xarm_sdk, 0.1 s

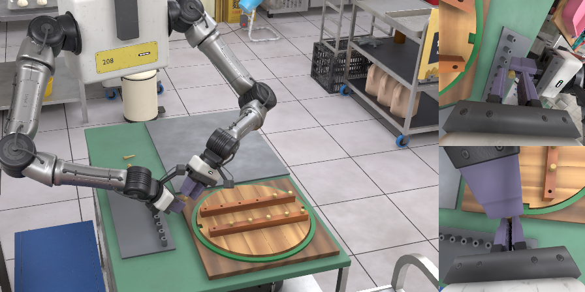R 461 -27 953, 1 71 -71, 100 -1 0, 6. L 461 11 988, 0 -64 -77, 0 -77 64, 24. Base. Camera 1705 -666 1982, -73 46 -51, 52 85 1
right.set_servo_cartesian([460.7, -27.1, 953.2, 179.8, -44.9, 89.8])
right.set_gripper_position(50)
left.set_servo_cartesian([461.5, 11.5, 987.8, 140.0, 0.0, 0.1])
left.set_gripper_position(220)
base.move(0.0, 0.0, 0.0)

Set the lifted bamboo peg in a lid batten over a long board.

right.set_servo_cartesian([460.5, -27.7, 953.1, 179.8, -44.9, 89.7])
right.set_gripper_position(3)
left.set_servo_cartesian([461.3, 2.3, 976.8, 139.9, 0.0, 0.1])
left.set_gripper_position(3)
base.move(-0.1, 0.1, 0.0)
